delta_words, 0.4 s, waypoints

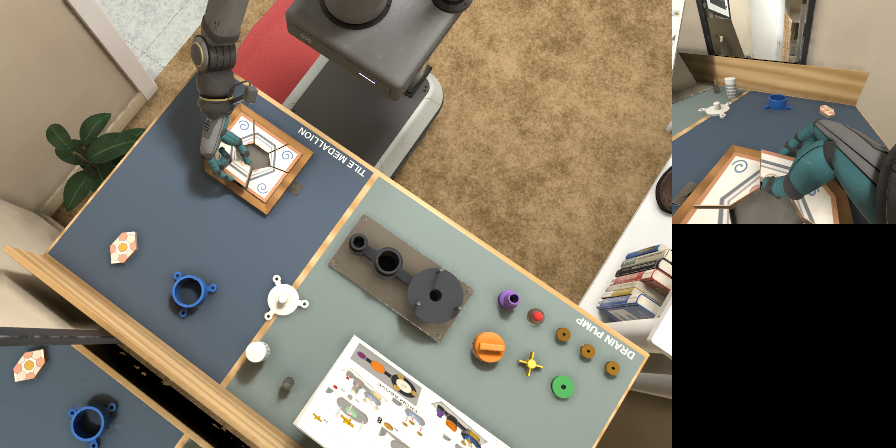R -189 1033 315, 47 77 -44, -69 1 -72, 21, tips 13 16 105, 13 61 105, 6 37 53. Base. Camera 1075, 0 98 20, 100 0 0

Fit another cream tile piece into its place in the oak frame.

R left 1 down 5 away 1 ccw 1 close 15t501513497i501488497m500500500 B500500500
